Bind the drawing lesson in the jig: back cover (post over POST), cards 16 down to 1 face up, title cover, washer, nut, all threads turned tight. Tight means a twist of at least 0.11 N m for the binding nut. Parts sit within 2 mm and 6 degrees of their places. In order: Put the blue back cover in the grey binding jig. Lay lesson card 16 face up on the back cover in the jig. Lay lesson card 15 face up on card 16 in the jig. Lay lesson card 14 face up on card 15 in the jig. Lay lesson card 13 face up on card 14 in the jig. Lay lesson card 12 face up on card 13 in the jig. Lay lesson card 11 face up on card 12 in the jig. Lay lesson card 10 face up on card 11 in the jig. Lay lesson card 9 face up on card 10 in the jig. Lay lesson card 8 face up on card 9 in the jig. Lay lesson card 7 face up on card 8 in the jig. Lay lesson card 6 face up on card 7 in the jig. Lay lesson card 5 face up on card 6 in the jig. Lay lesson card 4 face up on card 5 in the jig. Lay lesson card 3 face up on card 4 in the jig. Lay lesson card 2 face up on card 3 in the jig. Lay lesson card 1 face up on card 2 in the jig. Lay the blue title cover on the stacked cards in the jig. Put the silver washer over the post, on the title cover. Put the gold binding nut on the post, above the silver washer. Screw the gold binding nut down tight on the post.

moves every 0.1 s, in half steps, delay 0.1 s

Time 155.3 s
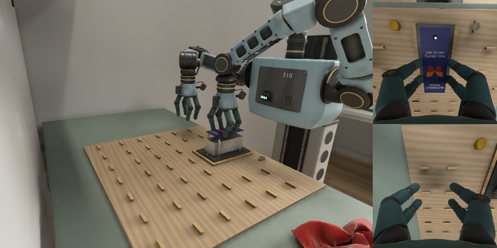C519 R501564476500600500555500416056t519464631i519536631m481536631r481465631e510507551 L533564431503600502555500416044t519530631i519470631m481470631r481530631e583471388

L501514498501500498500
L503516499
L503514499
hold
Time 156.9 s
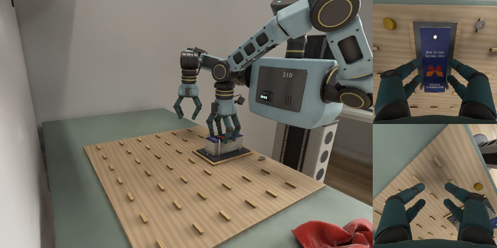C519 R502565474500600500600500500035t519474631i519525631m481525631r481473631e509509550 L533569431505600503555500416053t519535631i519466631m481466631r481534631e581473388

R518498474502340501500 L517444468
R520498468500340500500e483484469 L531452434499502502500
R521498466500340500500e482486466 L541470405498502503500
R523500463500340500500e482482466 L550486389497500505500
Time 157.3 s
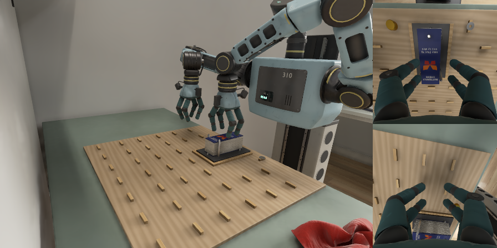C519 R505565470500600500565500576034t519475631i519525631m481525631r481474631e506507545 L535562427504600503555500416055t519535631i519464631m481464631r481535631e587470385

R524500461500340500500e482484463 L551496392497500505500
R526500459500340500500e481484460 L540498414497500505500
R526500459498340499500 L530500438495500504500
R524502461498342499500
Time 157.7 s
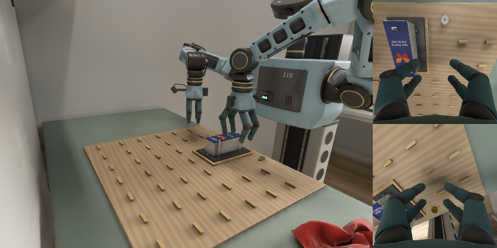C519 R508565464500600501486499599034t519475631i519525631m481525631r481474631e503504539 L541560410501600502554501416055t519535631i519464631m481464631r481535631e598468375

R523506463500342500500 L510500482
R522510469500342500500e483502461
R519512472500340500500e485502465
R517514475500340500500e488504472
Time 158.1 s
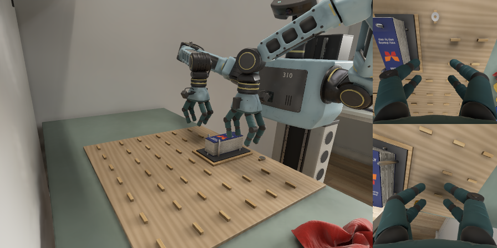C519 R511565458500600500416499555034t519475631i519525631m481525631r481474631e500503533 L543561406500600500554500416055t519535631i519464631m481464631r481535631e602468373

R514516480498340499500e490510476
R510518485498340499500e491514484
R506518492500340500500e492514490
R505516496500340500500e494514491
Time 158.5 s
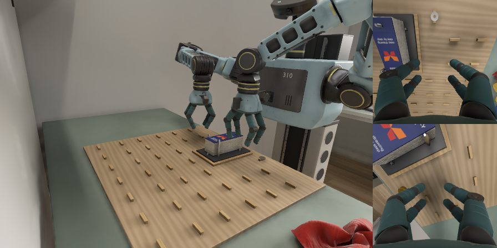C519 R513568454500600500404500473034t519475631i519525631m481525631r481474631e499504529 L543561406500600500554500416055t519535631i519464631m481464631r481535631e602468373

R504514498500344500500e495514494
R503510499500364500500
R503506499500392500500
R503502499500430500500
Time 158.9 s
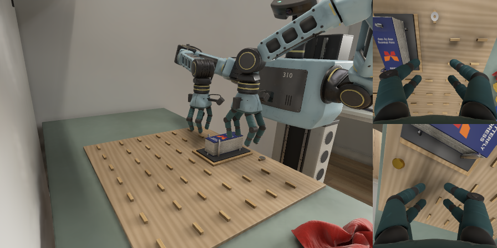C519 R514570454500600500455500411034t519475631i519525631m481525631r481474631e498506528 L543560406500600500554500416055t519535631i519464631m481464631r481535631e602468373

R503500499500462500500
hold
hold
R502500501
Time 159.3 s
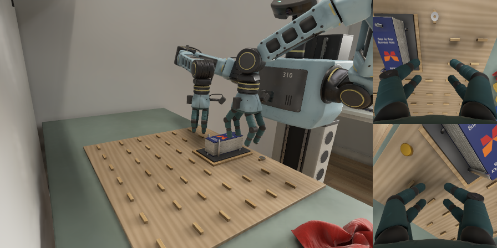C519 R514571454500600500484500401034t519475631i519525631m481525631r481474631e498507528 L543561406500600500554500416055t519535631i519464631m481464631r481535631e602468373

hold
B499500500
B490500500
B475500500
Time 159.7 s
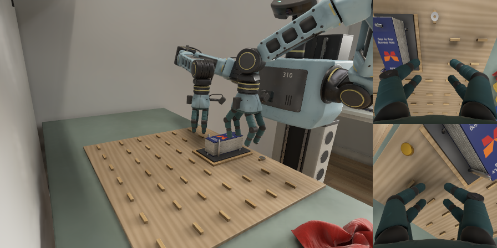C519 R514571454500600500484500401034t519475631i519525631m481525631r481474631e498508528 L544561406500600500554500416055t519535631i519464631m481464631r481535631e602468373

B461500500
B454500500
B456500499
B467500499
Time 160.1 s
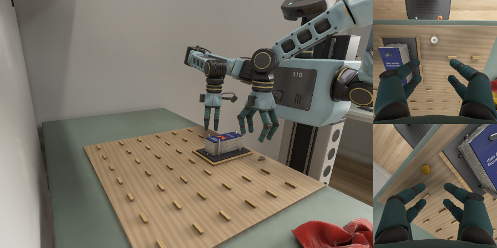C519 R529570463500600500484499401034t519475631i519525631m481525631r481474631e510507536 L558560415500600500554500416055t519535631i519464631m481464631r481535631e614468381

B484500500
hold
hold
hold
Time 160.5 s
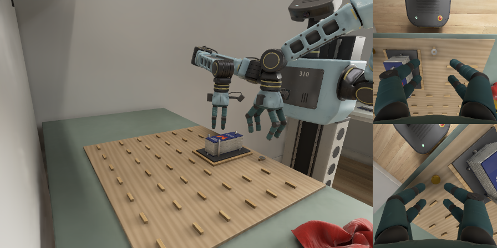C519 R533571466500600500484500401034t519475631i519525631m481525631r481474631e517508540 L563561418500600500554500416055t519535631i519464631m481464631r481535631e621468385

hold
hold
hold
hold
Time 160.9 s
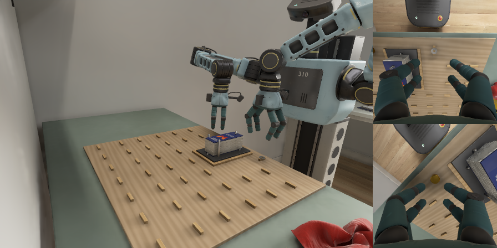C519 R533571466500600500484500401034t519475631i519525631m481525631r481474631e517507540 L563560418500600500554500416055t519535631i519464631m481464631r481535631e621468385

hold
hold
hold
Lt500501500
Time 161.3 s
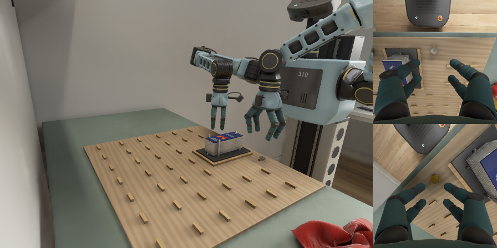C519 R533571466500600500484500401034t519475631i519525631m481525631r481474631e517508540 L563561418500600500554500416055t519535631i519464631m481464631r481535631e621468385

Lt500504501i500496501m500496501r500504501
Lt500514502i500486502m500486502r500514502
Lt500521501i500477501m500477501r500523501
Lt500525499i500474499m500475499r500526499
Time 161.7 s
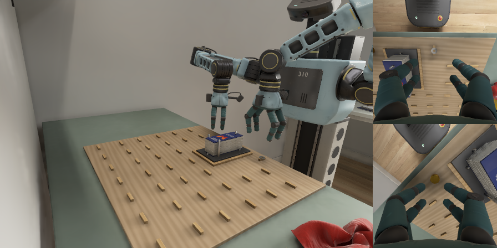C519 R533571466500600500484500401034t519475631i519525631m481525631r481474631e517508540 L563561418500600500554500416072t519544633i519457633m481457632r481543633e621468385

Lm500481498r500519498
hold
hold
Lt500501500
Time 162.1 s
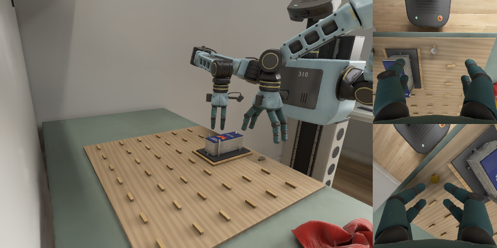C519 R533571466500600500484500401034t519475631i519525631m481525631r481474631e517508540 L563561418500600500554500416112t519565631i519435631m481435631r481565631e621468385

Lt500496500i500504500m500505500r500495500
L503500499t500488500i500512500m500512500r500488500
L503502499t500488500m500512500r500488500
R502502501 L503506499t500489500i500511500m500511500r500489500
L502510501t500489500i500510500m500511500r500489500
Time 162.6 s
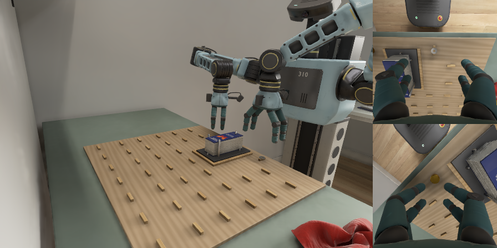C519 R533571466500600500484500401034t519475631i519525631m481525631r481474631e517508540 L563561418500600500554500416096t519555631i519444632m481444631r481556631e621468385

R502504501 L502514501t500489495i500511498m500511496r500489496
R503504499 L502518501t500489489i500510493m500511491r500489491
R503506499 L503522499t500483483i500512487m500515485r500485485
R503508499 L503526499t500486485i500516483m500515484r500485484
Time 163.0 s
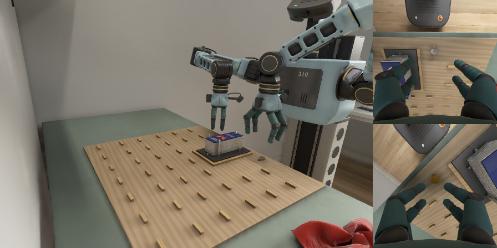C519 R533572466500600500484500401034t519475631i519525631m481525631r481474631e517508540 L563563418500600500554500416069t519541627i519456630m481457628r481543628e620468385

R502510501 L504530501t500489489i500513486m500512487r500488487
R503510502 L503534502t500492493i500510489m500509490r500491490
R503512502 L503538502t500492496i500508493m500508494r500492494
R502510501 L502540501t500497498i500508496m500509497r500491497
